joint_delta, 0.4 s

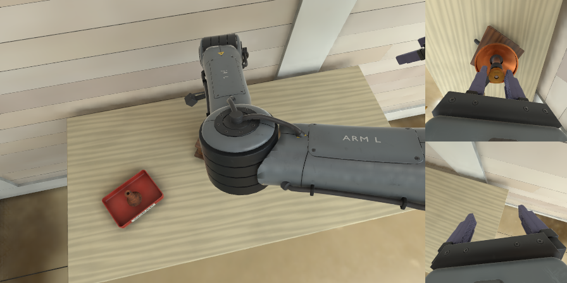R joints -33 -1 -1 138 7 -76 167, 339 -255 265, 49 -2 -87, 8 -100 6, 94. L joints 73 51 -99 84 -66 -8 -2, 486 354 209, 0 0 -100, 83 -56 0, 40. Torso joints 642. Base. Camera 165 598 955, 34 -22 -92, -55 -84 0

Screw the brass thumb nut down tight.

R500498501498499502499500 L451500576489468470960500 T501 B500500500
